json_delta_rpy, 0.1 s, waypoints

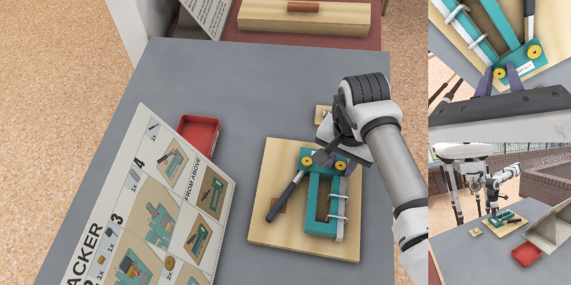R 599 -24 54, 1 0 -100, 96 -28 1, 29. Base. Camera 639 393 741, 28 -49 -83, -94 -33 -13

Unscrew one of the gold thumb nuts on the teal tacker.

{"arm": {"position": {"x": 0.2, "y": 0.2, "z": 0.7}, "rotation": {"roll": 0.5, "pitch": 0.0, "yaw": -49.6}}, "base": {"forward": -0.4, "left": 0.0, "turn_left": 0.0}}
